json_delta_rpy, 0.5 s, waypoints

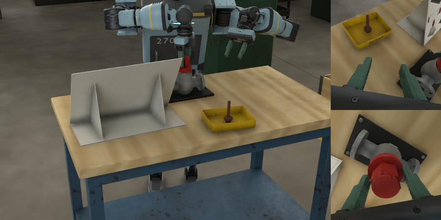R 479 9 159, 0 0 -100, -87 50 0, 60. L 532 214 202, 62 -43 -65, -57 -82 0, 50. Base. Camera 2358 -181 807, -90 5 -42, 6 100 -1

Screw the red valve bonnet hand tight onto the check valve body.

{"right": {"position": {"x": -0.2, "y": 0.2, "z": 0.2}, "rotation": {"roll": 0.0, "pitch": 0.0, "yaw": 2.0}, "grip": 0.21}, "left": {"position": {"x": -0.2, "y": 0.1, "z": -0.1}}, "base": {"forward": 0.1, "left": 0.0, "turn_left": 0.0}}
